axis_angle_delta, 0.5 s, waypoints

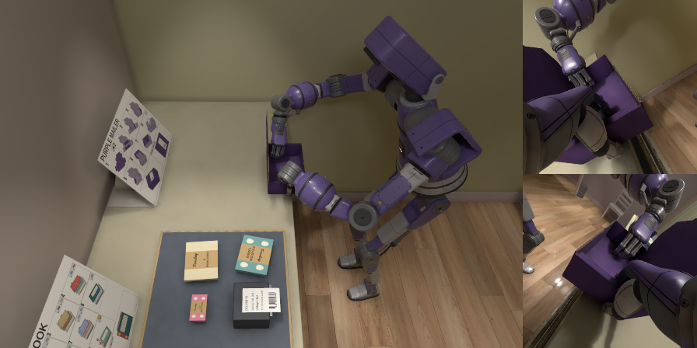R 470 -223 859, 11 -5 -99, 12 99 -4, 9, tips 15 37 124, 20 61 124, 4 61 125, -12 60 122. L 463 -26 856, 0 0 -100, 7 100 0, 56, tips 15 -11 124, 21 -85 125, 4 -80 124, -12 -77 122. Base. Camera 717 965 2048, -10 -67 -74, -99 13 1

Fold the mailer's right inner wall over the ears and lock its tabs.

right position: 0.1 -0.4 0.0; rotation: 0.98 -0.17 0.12 8.4; gripper: 0.0; thumb: 0.3 2.5 -1.2; index: 0.0 -1.0 -0.3; middle: 0.0 -0.8 -0.3; ring: 0.1 -0.6 -0.2
left position: -0.2 0.6 -1.9; rotation: 1.00 0.02 0.01 3.2; gripper: 5.5; thumb: 0.0 0.0 0.0; index: 0.0 0.2 0.0; middle: 0.0 -0.1 0.1; ring: 0.0 0.0 0.0
base: 0.0 0.0 0.0
